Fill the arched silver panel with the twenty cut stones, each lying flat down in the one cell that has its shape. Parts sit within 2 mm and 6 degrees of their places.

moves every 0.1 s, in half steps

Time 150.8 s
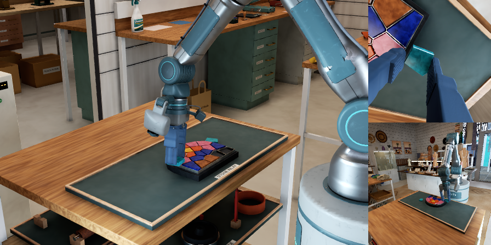C521 R490647547492599485456483412039e555514523

R567502567502602499500
R568502567502602499500
R568500568501602499500
R570500568503602499500
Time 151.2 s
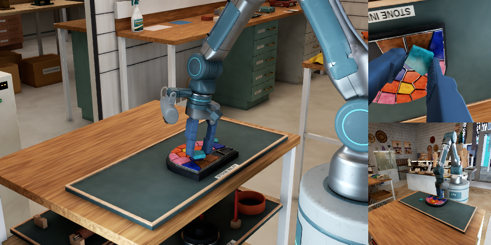C521 R504647562484599494408483464039e564510526

R570500569503602499500
R568502566502598500500
R559508556502584500500
R543516541502564498500
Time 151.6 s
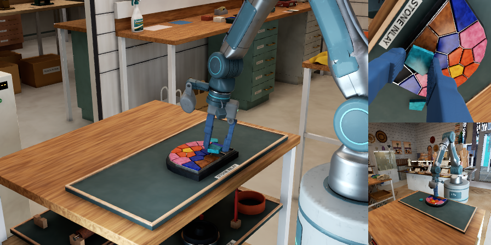C521 R517648575483598505405483526039e571508529

R525512523501536498500
hold
hold
hold
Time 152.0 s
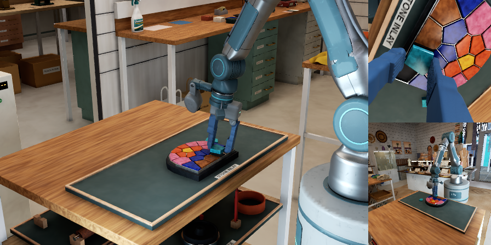C521 R519649577485599507408483536039e572509530

hold
R501508497
R501516497
R502516499
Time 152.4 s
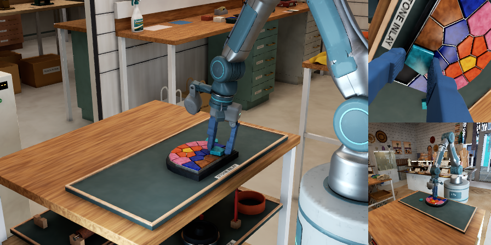C521 R519651577485599507408484535039e571509531

R502510499
R501506497
hold
hold
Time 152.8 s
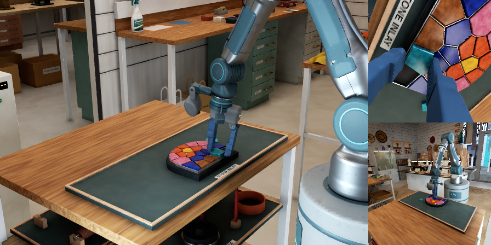C521 R518652577485599507408483535039e570510532

hold
R503502497502500499510
R501502497502500499506
hold
hold
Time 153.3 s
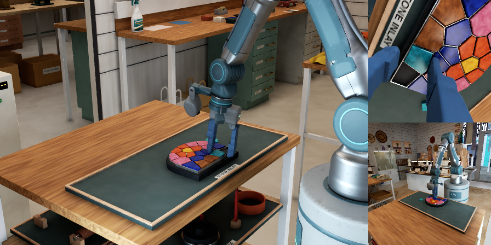C521 R518652577485599507408484535048e570510532

hold
hold
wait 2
R499488498
R498476501500500500505
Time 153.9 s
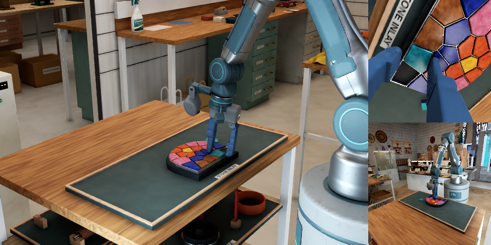C521 R518651577485599507408484535046e570510531

R498468516
R500474535500498500500
R496486567500494500500
R490496593500492500500
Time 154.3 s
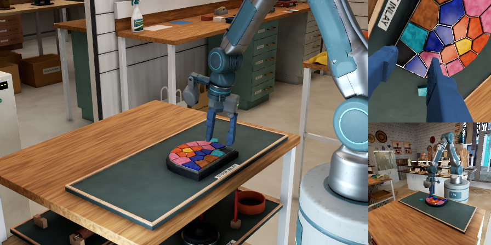C521 R517646587485599507407484533051e572510533

R487500609501492502500
R487504608501492502500
R491518589501492502500
R494530566
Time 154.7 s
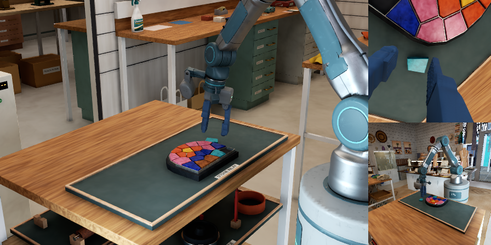C521 R515648608484599505405483528051e569517545

R497526535
hold
hold
hold
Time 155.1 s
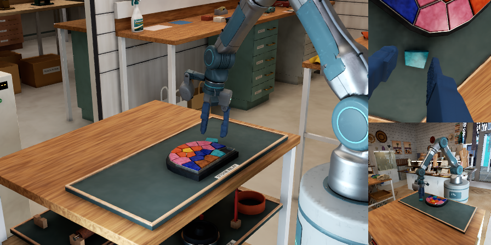C521 R514651611484599505405483527051e568520549

hold
R501518497
R501532497
R503536497
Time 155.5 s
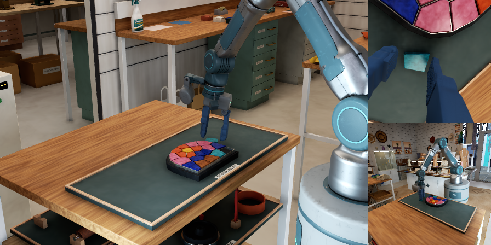C521 R514655611484599506405483527051e567521550

R502528495
R503520495
R501512496
R501506497
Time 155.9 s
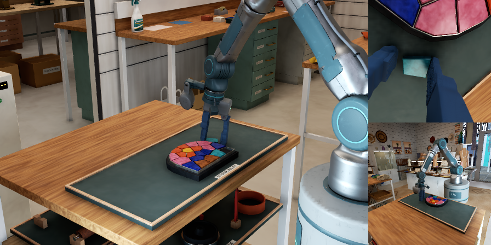C521 R514658611484599506405483527051e565523552

hold
R501500497500498500480
R501500497
hold
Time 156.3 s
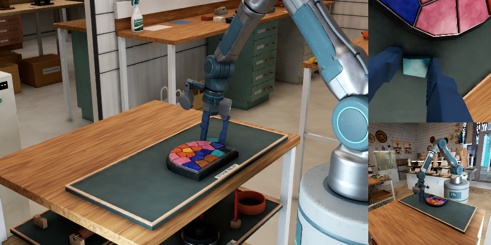C521 R514658611484599505405483527042e565524552

hold
hold
hold
R501478497
R503454495500498500500
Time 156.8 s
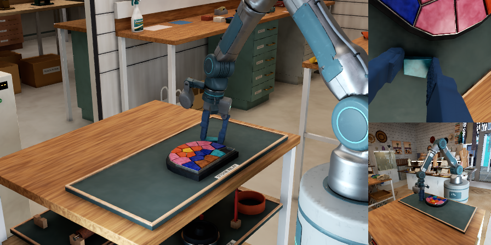C521 R514656611484599505405483527041e565523552

R508442479500486500500
R515450457500468500500
R526470426501442502500
R535488400500420502500
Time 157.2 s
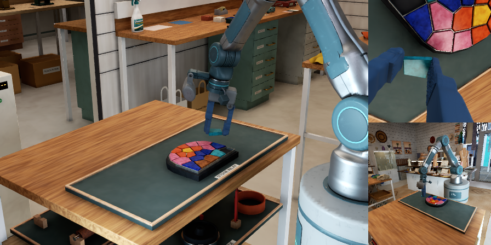C521 R518647601482598501402482498041e571516544

R543498385498410500500
R542502388498410500500
R535508405498422500500
R527514427497440501500
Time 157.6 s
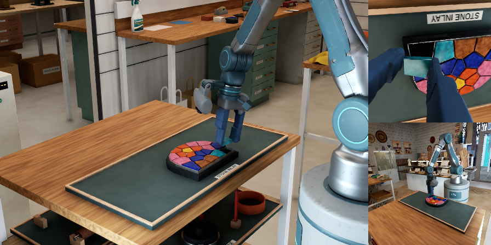C521 R525648580484598492419482444041e575510536

R516512459497466501500
R507506483
hold
hold
R502508497
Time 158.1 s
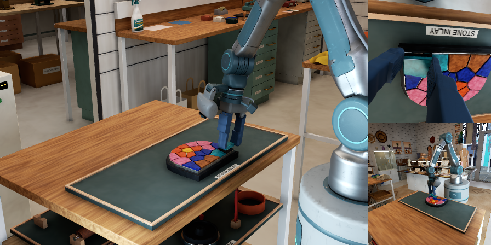C521 R527649577485598489425481437041e575510536

R504514495501498498500
R502516494
R501512496
R501508498
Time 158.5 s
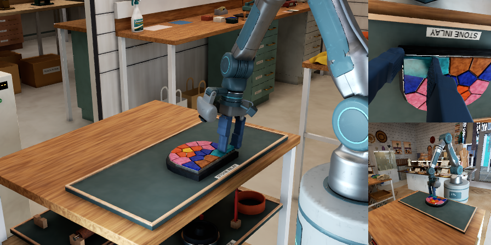C521 R527652577486598489425482436041e573511537

R501506498
hold
hold
R501502496500500503500
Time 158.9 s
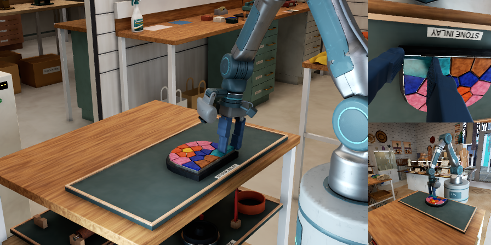C521 R527652577486598490425483436041e573511537

hold
hold
hold
R502502497500500500510
R502502497500500500506
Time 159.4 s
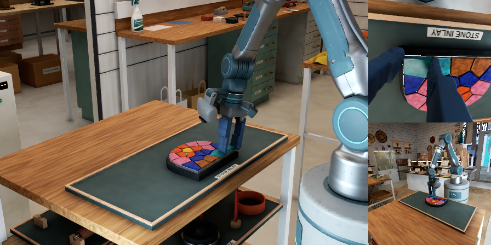C521 R527652577486598490426482436041e573511537

hold
hold
hold
hold
hold
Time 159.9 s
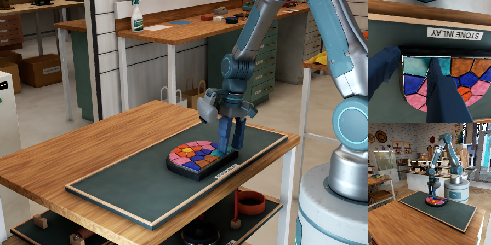C521 R527652577485598490426482436047e573511537

hold
R498488496
R496476495500500500540
R492464504501500498540
R488456516502500497540
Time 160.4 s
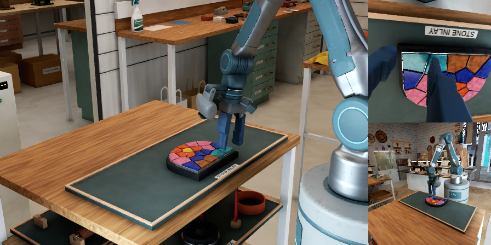C521 R526648577486598490425483436061e575509535

R473430532502500494528
R461410540505500491500
R460412537505500491500
R469432526503500492500
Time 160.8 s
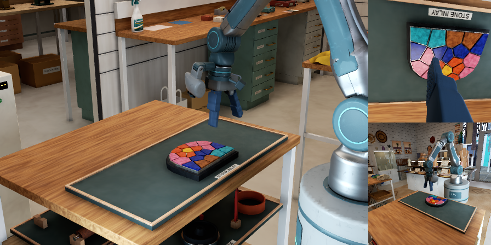C521 R519632584491599493425488435089e576507531

R483464515
hold
hold
hold
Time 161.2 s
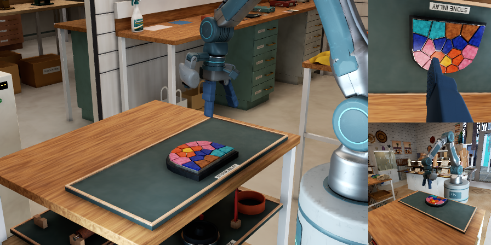C521 R517627587493599493424490435089e576507530

R503500497
hold
hold
hold
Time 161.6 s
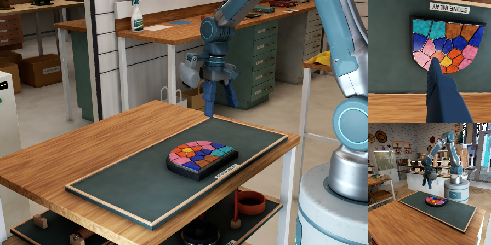C521 R517627587493599493424490435089e576507530

hold
hold
